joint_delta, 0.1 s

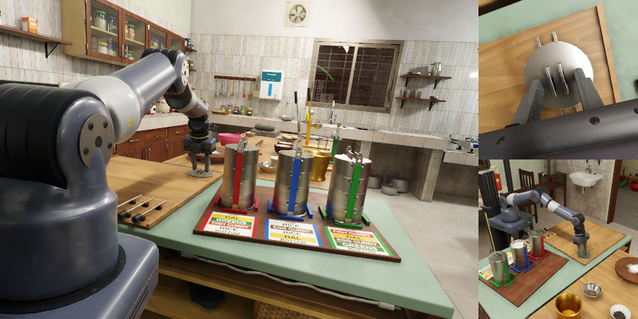R joints 4 77 25 -3 63 10, 786 -54 41, 25 -6 -97, -23 -97 0, 42. Torso joints 497. Base. Camera -252 -233 316, 98 3 -22, 5 -99 9

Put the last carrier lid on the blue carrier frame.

R501515486500498500500 B500500500
